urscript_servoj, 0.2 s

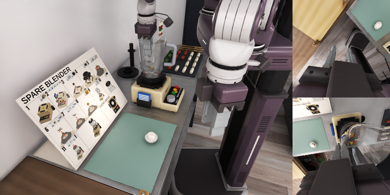R joints -34 20 30 100 -4 35 53, 356 -1 276, -4 -7 -100, -29 -95 8, 7. L joints 62 7 32 109 0 32 -51, 210 468 310, 0 -1 -100, 20 -98 1, 32. Torso joints 825. Base. Camera 348 817 632, 2 -81 -58, -100 -2 -1
servoj([-0.5873, 0.3433, 0.5233, 1.7373, -0.0611, 0.6131, 0.9301]) # right
rq_move(236) # right
servoj([1.0786, 0.1168, 0.5651, 1.9090, 0.0026, 0.5574, -0.8823]) # left
rq_move(167) # left
set_torso([0.825])
set_base([0.000, 0.000, 0.0000])

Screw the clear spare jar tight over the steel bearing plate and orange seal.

servoj([-0.5251, 0.3690, 0.5168, 1.6968, -0.0471, 0.6264, 1.2571]) # right
rq_move(255) # right
set_base([0.000, 0.000, 0.0003])
